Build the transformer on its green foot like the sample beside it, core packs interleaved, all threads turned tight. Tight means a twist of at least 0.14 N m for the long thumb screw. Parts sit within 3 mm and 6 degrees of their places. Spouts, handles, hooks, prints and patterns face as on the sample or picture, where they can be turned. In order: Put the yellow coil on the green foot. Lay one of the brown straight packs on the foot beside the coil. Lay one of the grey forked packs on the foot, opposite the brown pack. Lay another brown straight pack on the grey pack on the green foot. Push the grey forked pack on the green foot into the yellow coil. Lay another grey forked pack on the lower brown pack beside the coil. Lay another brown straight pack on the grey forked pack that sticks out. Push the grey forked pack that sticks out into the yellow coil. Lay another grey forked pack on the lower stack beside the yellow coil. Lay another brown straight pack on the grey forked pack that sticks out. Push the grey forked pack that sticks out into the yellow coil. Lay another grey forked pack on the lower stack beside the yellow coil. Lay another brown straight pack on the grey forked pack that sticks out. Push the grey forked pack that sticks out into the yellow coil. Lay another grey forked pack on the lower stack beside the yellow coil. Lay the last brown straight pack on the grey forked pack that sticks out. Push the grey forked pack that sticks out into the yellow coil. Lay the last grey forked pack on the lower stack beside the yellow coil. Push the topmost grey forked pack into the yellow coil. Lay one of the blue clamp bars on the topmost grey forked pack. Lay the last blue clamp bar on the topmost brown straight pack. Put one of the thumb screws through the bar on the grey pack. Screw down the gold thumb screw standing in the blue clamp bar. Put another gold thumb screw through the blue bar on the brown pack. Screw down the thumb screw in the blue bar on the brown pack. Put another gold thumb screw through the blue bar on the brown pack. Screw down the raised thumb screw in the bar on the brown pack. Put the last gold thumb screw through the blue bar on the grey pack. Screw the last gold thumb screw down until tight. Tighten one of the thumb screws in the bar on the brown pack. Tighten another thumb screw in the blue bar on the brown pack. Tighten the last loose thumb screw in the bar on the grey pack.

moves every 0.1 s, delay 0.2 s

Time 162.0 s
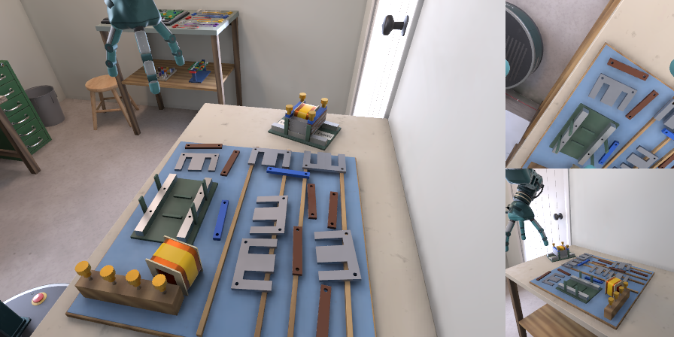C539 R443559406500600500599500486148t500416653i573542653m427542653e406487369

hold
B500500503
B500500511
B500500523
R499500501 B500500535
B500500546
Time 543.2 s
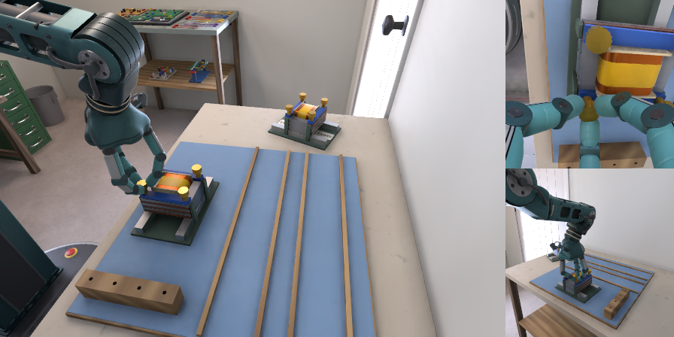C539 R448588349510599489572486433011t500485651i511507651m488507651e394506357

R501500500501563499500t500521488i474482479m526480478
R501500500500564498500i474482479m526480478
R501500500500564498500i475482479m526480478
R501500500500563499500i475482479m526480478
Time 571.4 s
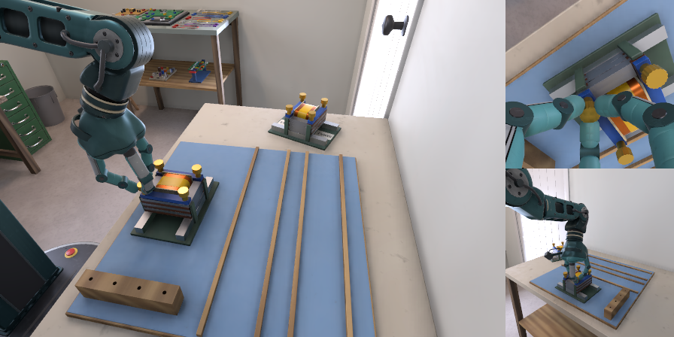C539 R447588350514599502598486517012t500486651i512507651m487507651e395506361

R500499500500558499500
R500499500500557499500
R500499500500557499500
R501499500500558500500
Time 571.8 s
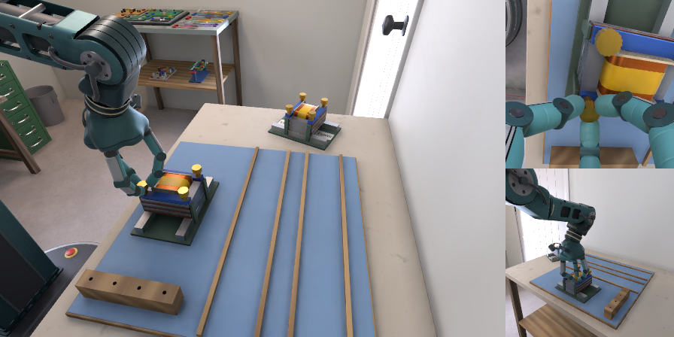C539 R448588350511599491579486441011t500486651i512507651m488507651e395506357

R501499500500558499500
R501499500500557499500
R500498499500557499500
R500498499500557499500
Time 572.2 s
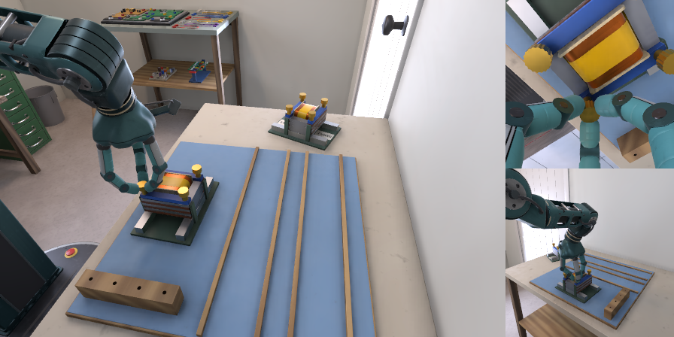C539 R448588350501599486511486402011t500486651i512507651m488507651e388511356

R500499499499558499500
R500499499499558500500
R500498499499556499500
R501499498499549499500t500517490i476486483m520488485
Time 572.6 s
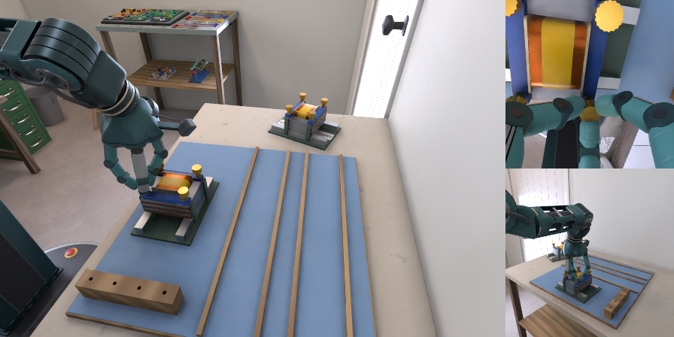C539 R448588350490599490436486425011t500486651i513507651m488507650e379518358

R500499499499542499500
R500499499499534500500
R500499499500526500500t500511494i484490490m515491490
R500499499500514500500m514491490
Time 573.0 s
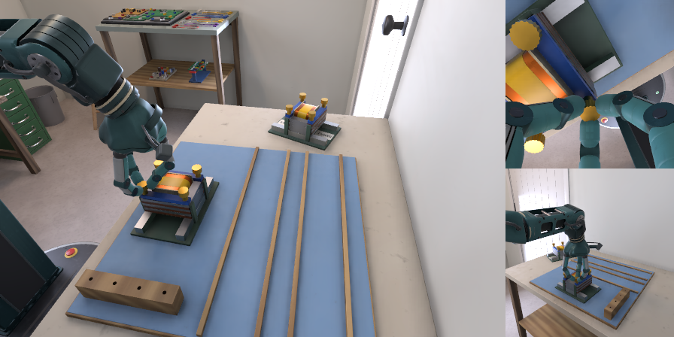C539 R448588350487599497403486481011t500486650i513507651m488507651e374521361

hold
hold
Rt500512494m515491490
Rt500506498i492495496m508495496
Rt500499500i500500501m500500501
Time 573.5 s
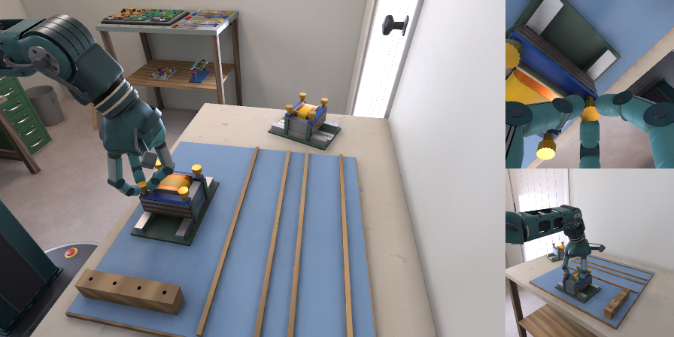C539 R448588349486599500401486498012t500486651i513507651m488507651e374522361

Ri501500500m499500500
Rt500498499i501501499m499501499
Rt500498500i502501499m499501499
Rt500497500i503502500m498501500
Rt500495501i505503501m495503501
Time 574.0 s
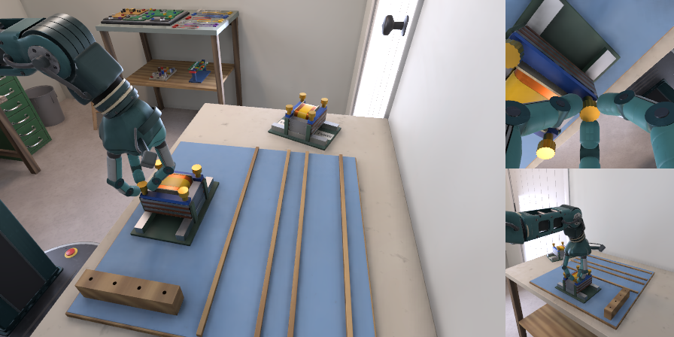C539 R448588349486599500401486498017t500483651i514508651m485508651e374521361

Rt500495501i505503501m495503501
Rt500494502
Rt500494502
Rm499501500
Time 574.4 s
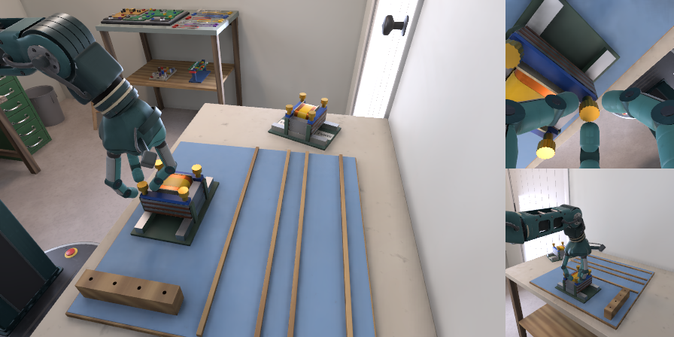C539 R448588349486599500401486498027t500479651i519511652m481511652e374521361

Rt500494501
R500500500t500495501
Rt500495501
R500500500t500496501
Rt500497501
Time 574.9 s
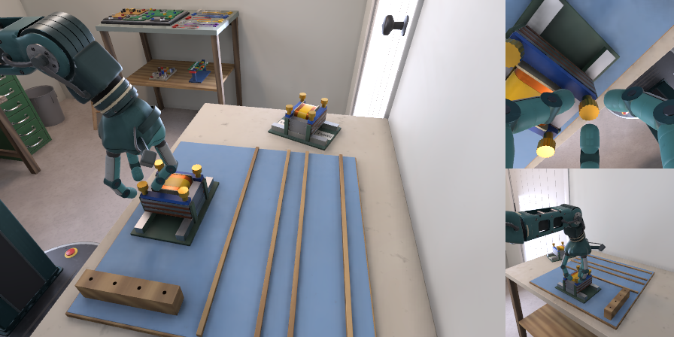C539 R448587349486599500401486498032t500474652i521512652m479512652e374521361

Rt500498501
hold
Rt500500501
R500501501500497500500
R500502501500491501500t500500501
R500501501500478501500t500500501
R499500501500462501500t500500501
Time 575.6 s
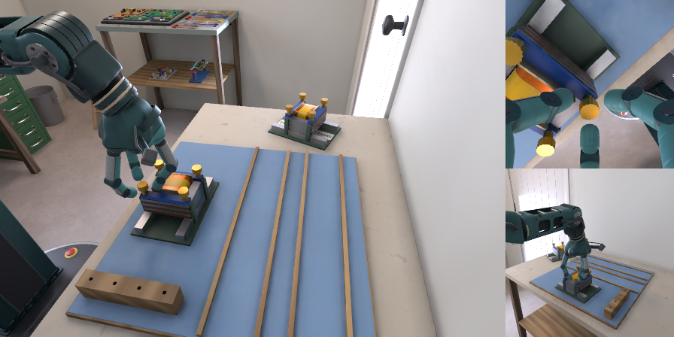C539 R448587349487599500401487496032t500474653i521512652m479512652e374522361

R499500501500452500500t500500501
R500501501500449500500t500502500
R500501501500449500500t500503499i499499500m501499500
R499500500500449501500t500507497i493496497m507496497
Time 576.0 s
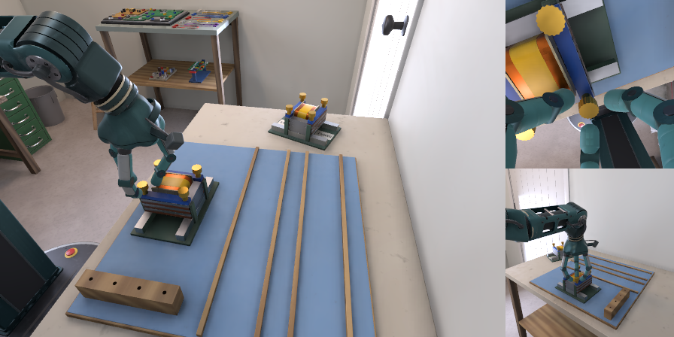C539 R448587349488599493413486452031t500475653i521512652m479512652e375520360

R499500500500449501500t500511495i487493494m513493494
R500500500501449500500t500513494i485491492m515491492
R500501500501449500500t500512495i485491492m515491492
R500502499500449500500t500516492i480489488m518490489
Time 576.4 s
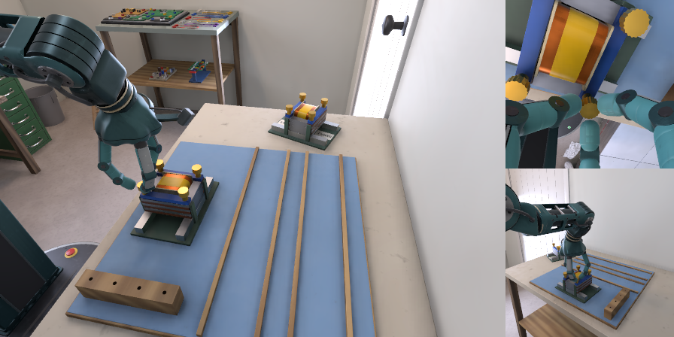C539 R447587350495599486467485407017t500483650i515509650m485509650e381517357

R500502500500462500500t500514492i482490489m516491490
R500502500500482501500t500510495i488493493m511494494
R500503500500495501500t500508496i493496497m507496497
Rt500510496i491494496m509494496
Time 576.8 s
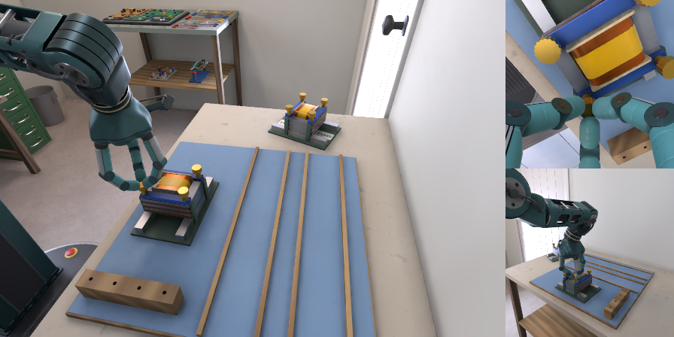C539 R448587350506599487534486407008t500486650i510506648m490506648e388511356

Rt500511495i490494495
R500504500t500505498i495497498m505497498
Rt500500499i500500499m500500499
Rt500499500i501501500m499501500
